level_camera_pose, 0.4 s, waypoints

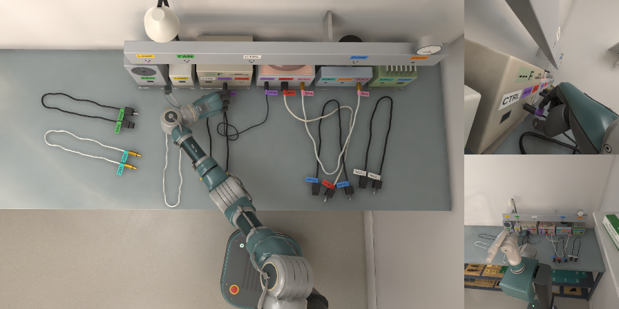R -25 1235 386, 50 73 47, 78 -62 13, 12, tips 15 28 124, 15 66 126, 6 44 74, -10 40 66, -21 39 59. Base. Camera 2125, 0 99 13, 100 0 0
R494809346550573547578438513012t500500500i500500500m500500500r500500500l500500500 B500500500

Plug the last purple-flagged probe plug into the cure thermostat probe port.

R494810347550573547578438514005t500506500i501494500m500501500
